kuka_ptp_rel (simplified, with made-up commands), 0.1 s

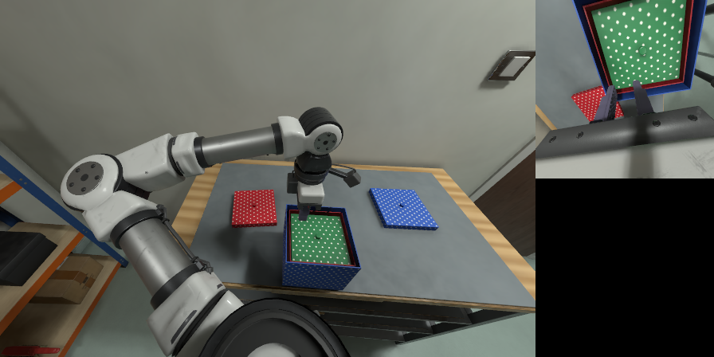R joints -59 102 68 133 66 97 10, 553 -58 193, 0 0 -100, -100 -4 0, 28. Torso joints 611. Base. Camera 252 7 587, 72 6 -69, 8 -100 0

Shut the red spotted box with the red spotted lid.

PTP_REL {A1 -1.24, A2 -0.26, A3 1.46, A4 -2.66, A5 1.32, A6 0.60, A7 3.24}
